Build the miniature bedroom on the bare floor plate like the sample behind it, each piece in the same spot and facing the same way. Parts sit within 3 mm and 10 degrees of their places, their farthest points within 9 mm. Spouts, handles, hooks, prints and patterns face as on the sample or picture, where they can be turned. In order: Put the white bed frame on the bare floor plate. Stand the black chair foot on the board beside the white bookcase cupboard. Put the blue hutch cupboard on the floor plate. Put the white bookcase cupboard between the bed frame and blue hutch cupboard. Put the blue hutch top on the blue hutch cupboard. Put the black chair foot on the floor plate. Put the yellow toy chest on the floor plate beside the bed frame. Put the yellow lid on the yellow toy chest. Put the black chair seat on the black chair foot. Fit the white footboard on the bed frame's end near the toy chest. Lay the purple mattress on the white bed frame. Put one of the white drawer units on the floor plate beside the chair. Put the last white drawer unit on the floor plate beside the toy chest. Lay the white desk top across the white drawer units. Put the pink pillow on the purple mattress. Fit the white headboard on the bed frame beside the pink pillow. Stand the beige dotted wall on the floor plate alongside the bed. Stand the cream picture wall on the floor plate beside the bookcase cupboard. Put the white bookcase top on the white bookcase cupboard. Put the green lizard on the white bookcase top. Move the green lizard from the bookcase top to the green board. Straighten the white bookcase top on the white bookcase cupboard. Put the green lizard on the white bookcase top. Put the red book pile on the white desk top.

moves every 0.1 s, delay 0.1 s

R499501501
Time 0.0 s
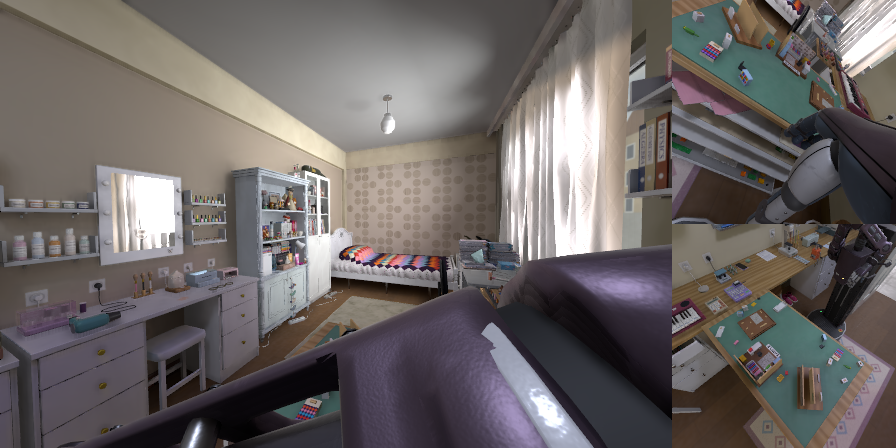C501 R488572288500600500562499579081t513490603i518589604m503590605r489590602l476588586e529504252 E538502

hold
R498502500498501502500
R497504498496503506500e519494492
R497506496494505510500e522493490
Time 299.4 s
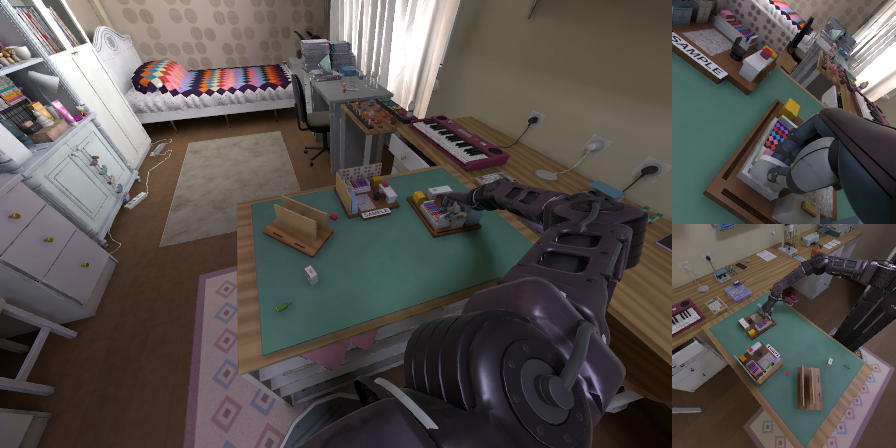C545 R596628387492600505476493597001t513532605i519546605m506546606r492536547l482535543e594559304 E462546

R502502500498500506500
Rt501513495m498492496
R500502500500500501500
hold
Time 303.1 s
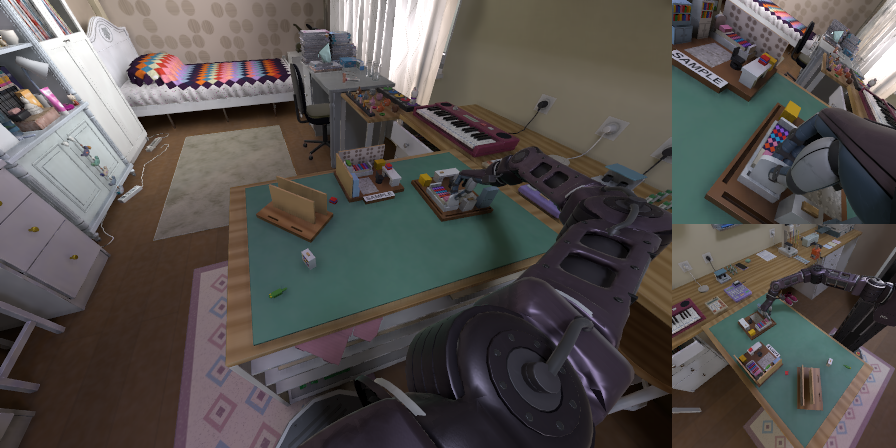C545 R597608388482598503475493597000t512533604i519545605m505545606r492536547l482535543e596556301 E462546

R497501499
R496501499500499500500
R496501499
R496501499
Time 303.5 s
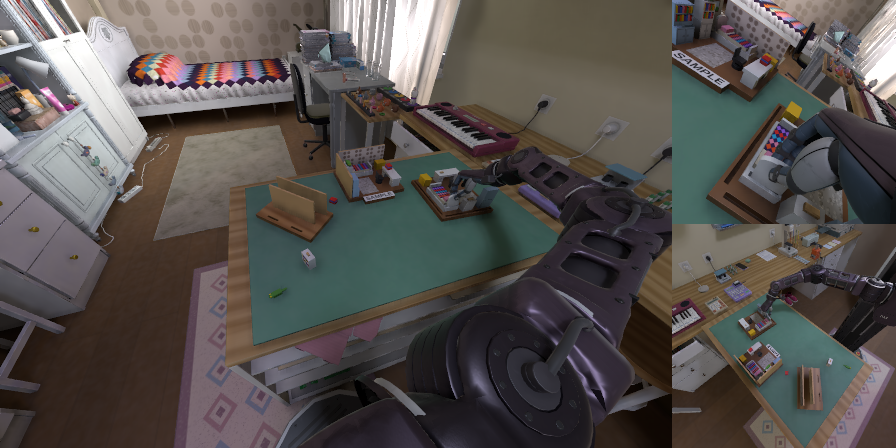C545 R596608388482598503475493596000t512533604i519545605m505545606r492536547l482535542e596556301 E462546

hold
hold
hold
R500500499
R501499500
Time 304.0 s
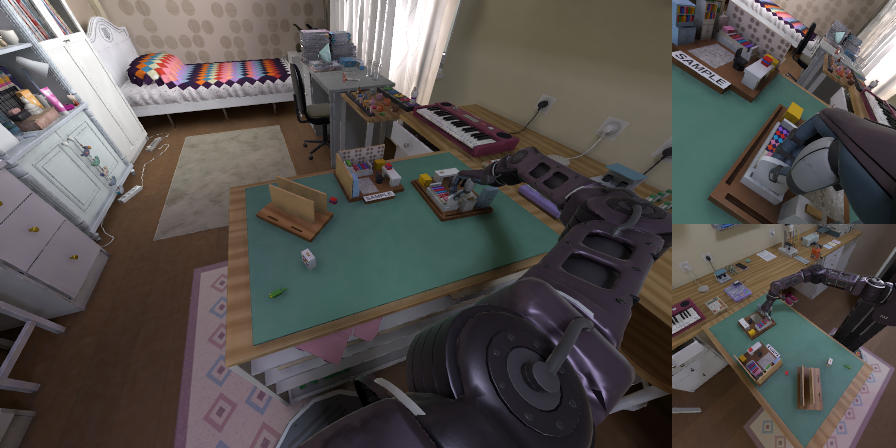C545 R596608387482598503475493596000t512533604i519545605m505545606r492536547l482535542e596556301 E462546

hold
R499498500
R499497499
R498497499
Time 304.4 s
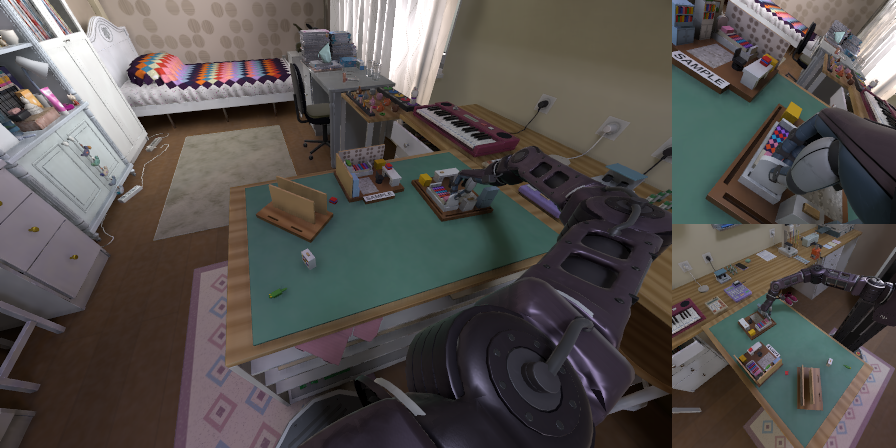C545 R596607388482598502474493596000t512533604i519545605m505545606r492536547l482535542e596556301 E462546

R498498499
R498499499
hold
R499500499t504532482m499482489
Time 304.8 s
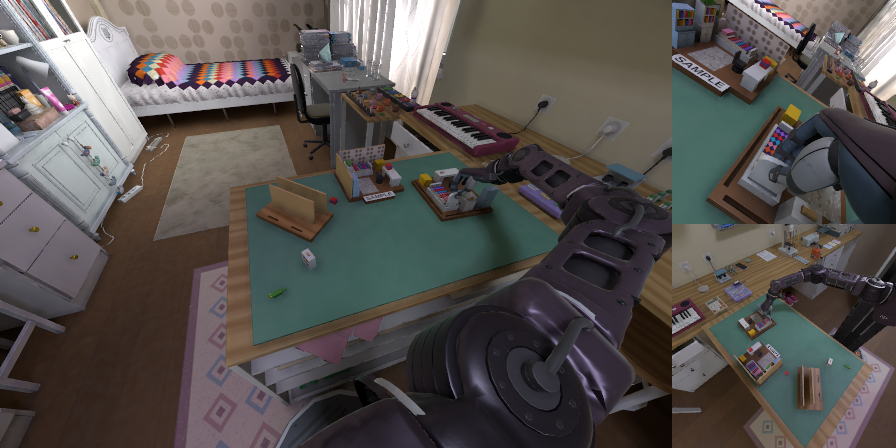C545 R596606387481598502475493596000t512533604i519545605m505545606r492536547l482535542e596556301 E462546

hold
hold
R499501500
R500502501500501500500
R500503500
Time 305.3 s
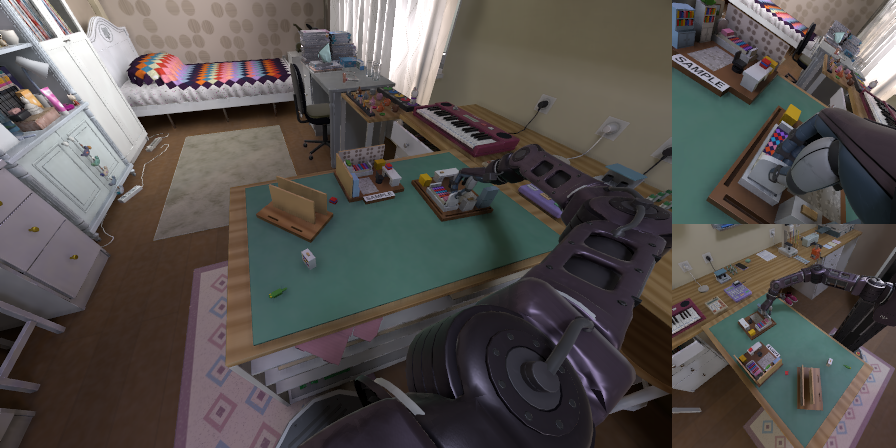C545 R596606387481598502475493596000t512533604i519545605m505545606r492536547l482535542e596556301 E462546

R499503500
R499503499
R498503499
hold
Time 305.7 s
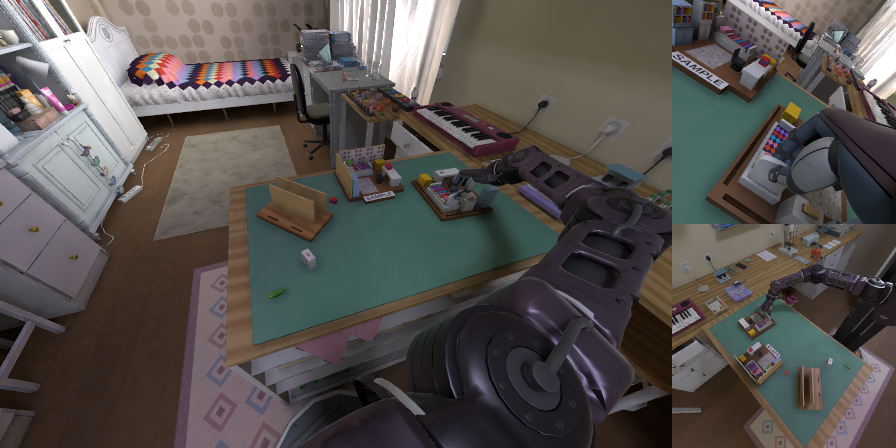C545 R596607388481598503475493597000t512533604i519545605m505545606r492536547l482535542e596556301 E462546

R498502500
R499503500500500501500
R500503500
hold
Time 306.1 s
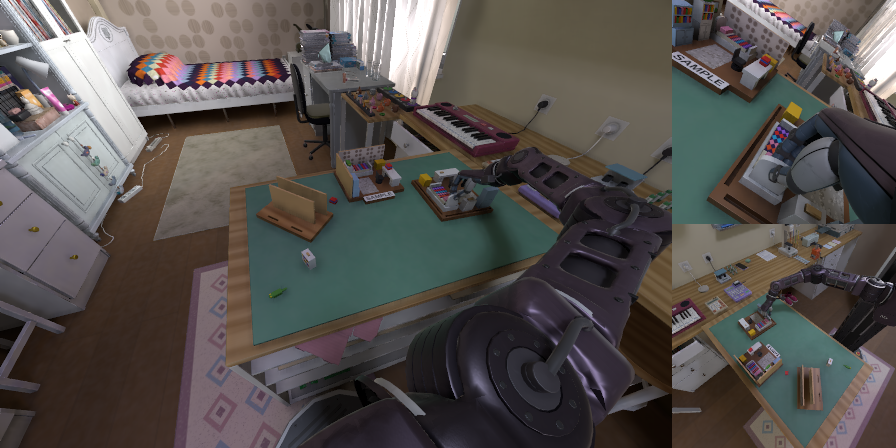C545 R596608388481598503475493597000t512533604i519545605m505545606r492536547l482535542e596556301 E462546

hold
Rt505534480i497481490m498481488
R499502499t505536478i497481489m498480487
hold
R499503500499500501500
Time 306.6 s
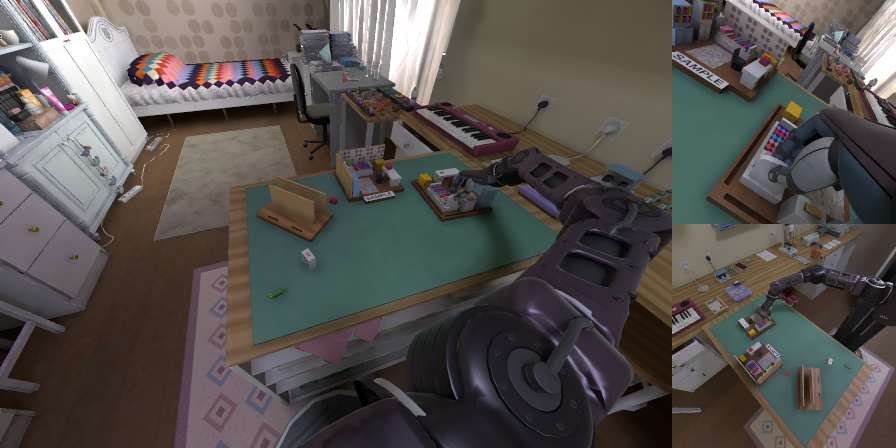C545 R596608388480598503475493597000t512533604i519545605m506545606r492536547l482535542e596556301 E462546

R498505500
R498507499500500501500
R499508498501500501500
R499508499501500501500
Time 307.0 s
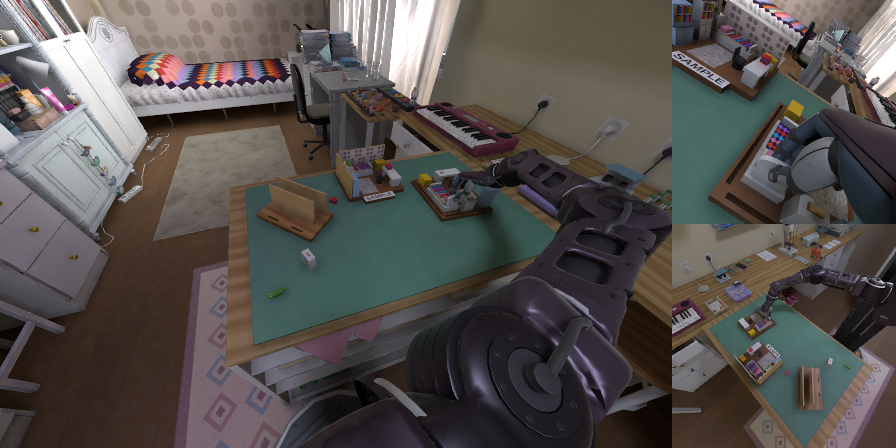C545 R596609388479598502476493597000t512533604i519545605m506545606r492536547l482535542e595557302 E462546

R498508499500500501500
R497509499
hold
hold
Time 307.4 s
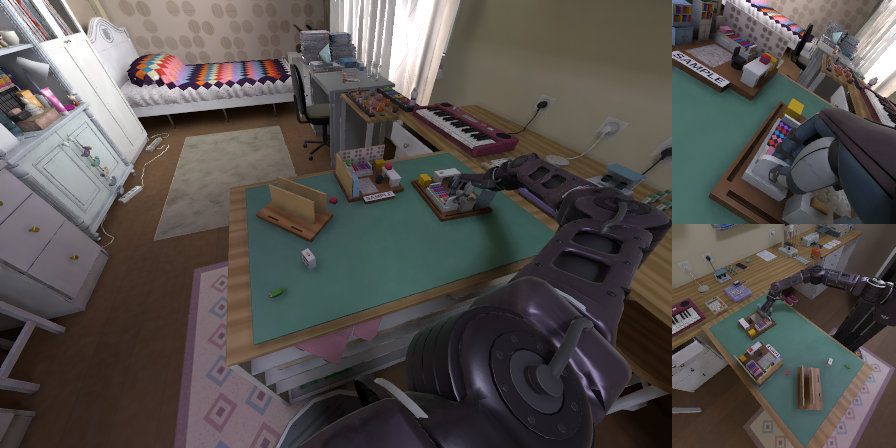C545 R596611388478597503476491597000t512533604i519545605m506545606r492536547l482535542e595557303 E462546

R498506499t505530484i498486494m498484491
R498503499t501511496i499495498m499494497
R497502499t500499500i499501500m500501500
Rt499497500i497503500m500503500
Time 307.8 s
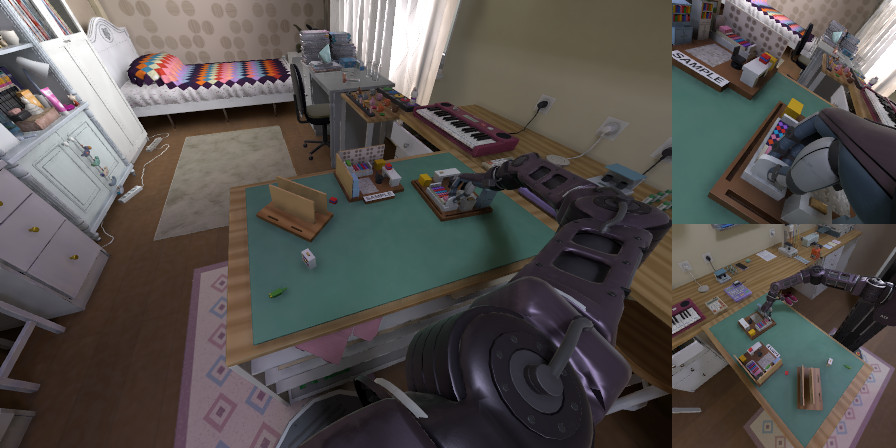C545 R596610388478597503476492597000t513532605i521545605m505545606r492536547l482535542e595557303 E462546

R497501499t500496500i499505500m500505500
R498499499t500494500i500508500m500509500r500500501l500499503
R498492500i500506501m500509500r500498505
R499487500t500498500i500502501m500507500r500499504l501498505
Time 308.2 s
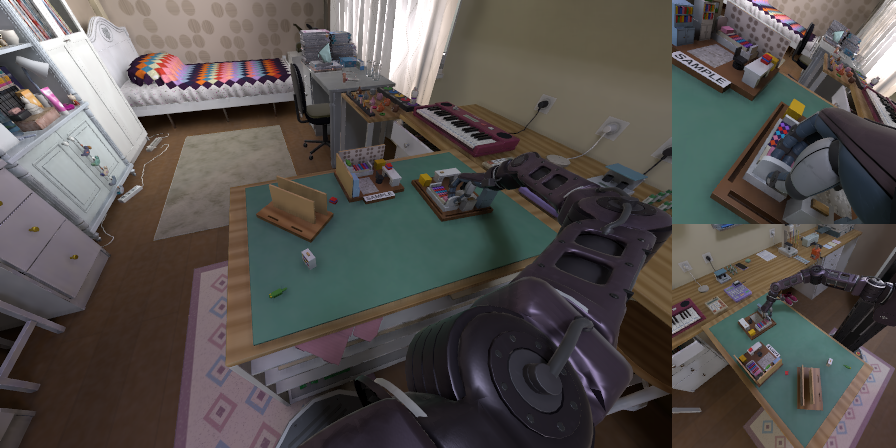C545 R596610387478598502476492597012t512527605i520552605m505551605r492536548l481534544e595557302 E462546

R499486499i500499500m500501500l500499502
R499488499m500498500r500500502l500500501
R498492499l500500501
Rm500498500
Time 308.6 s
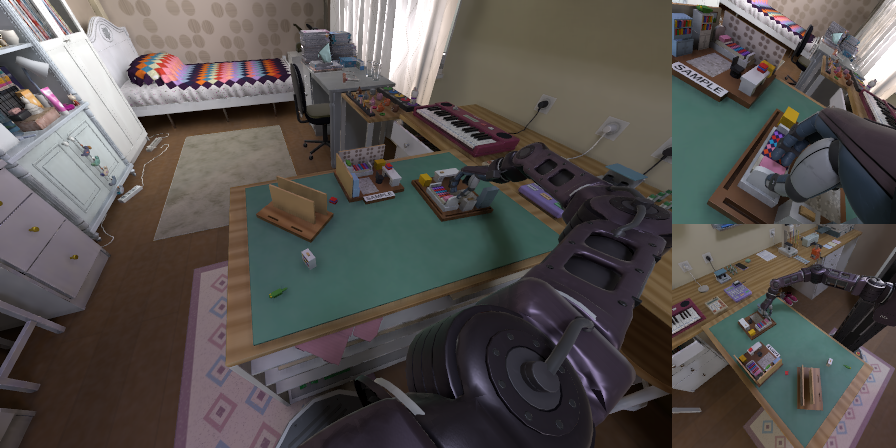C545 R596604387478597503476492597014t512526605i520552605m505554605r492534552l482533547e596556301 E462546

Rr500499503l501500503
R499501500
hold
Rl500500501
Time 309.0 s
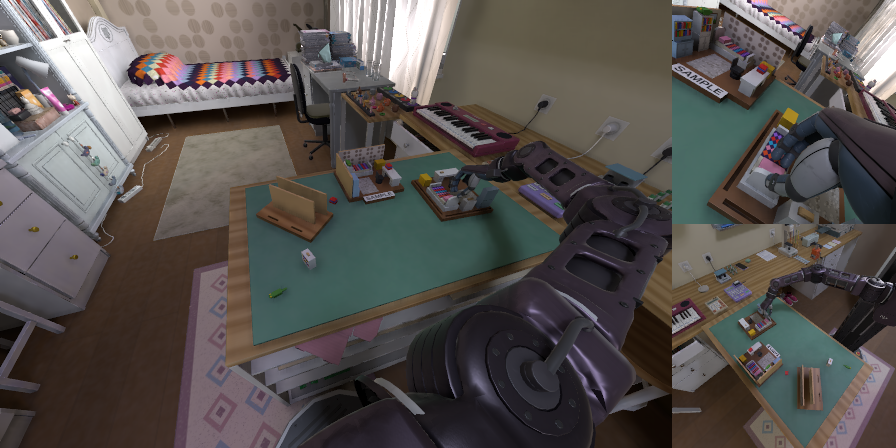C545 R596604387478597503476492597014t512526605i520552605m505553605r492533555l482533550e596556300 E462546

R499496499e499495502
R499488499e500487502
R499481499e499481501
R499476499e499479501
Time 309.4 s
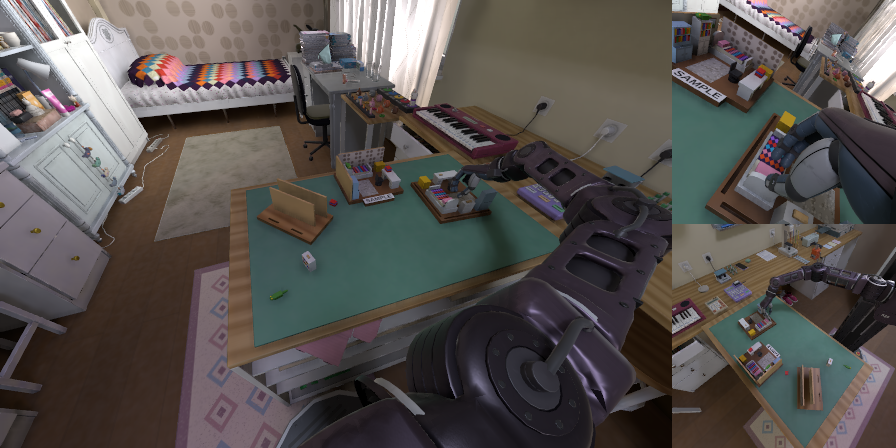C545 R596603387478597502476492597014t512526605i520552605m505552605r492533555l482533550e596556300 E462546

R499473499e499476501
R499476499e499476501
R498478499e499476502
R498481500e499477502
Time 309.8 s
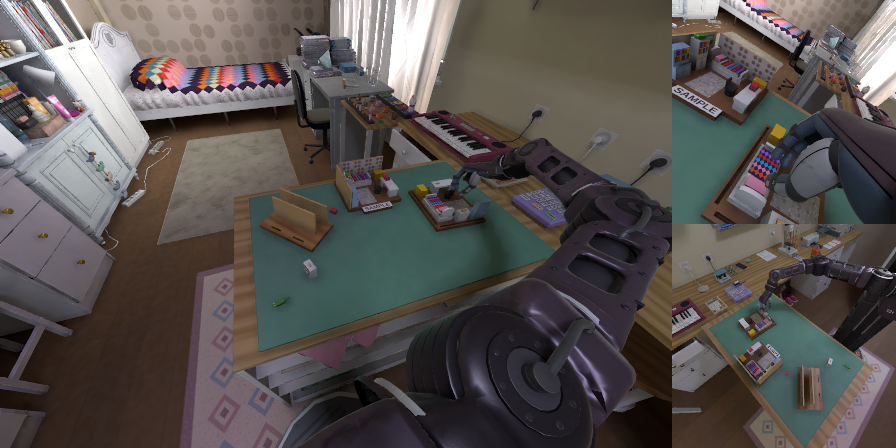C545 R596602387478597503476492597014t512526605i520552605m505552605r492533555l482533550e596557300 E462546

R499486500e498480503
R499493499e499488503
hold
hold
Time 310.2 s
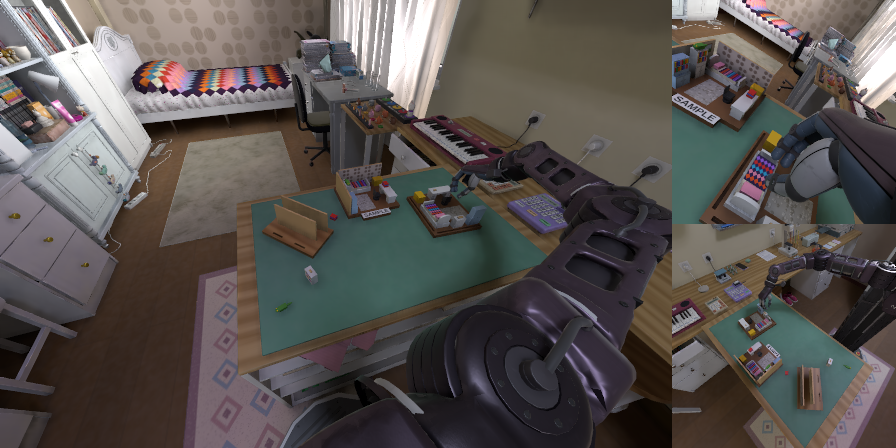C545 R596604387478597502476492597014t512526605i520552605m505552605r492533555l482533550e596556301 E462546

hold
hold
R486501500500502500500t500496500i500504500m500504500
R471501501499505501500
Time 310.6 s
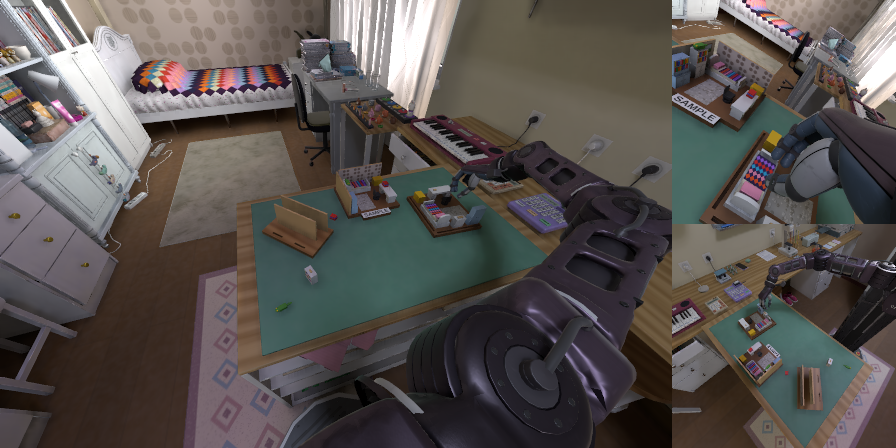C545 R594604387478597503477492597015t512525605i520553605m505553605r492533555l482533550e597555300 E462546

R460501501499507501500
R453501501499509501500
R448502501499510501500
R447502502499510502500
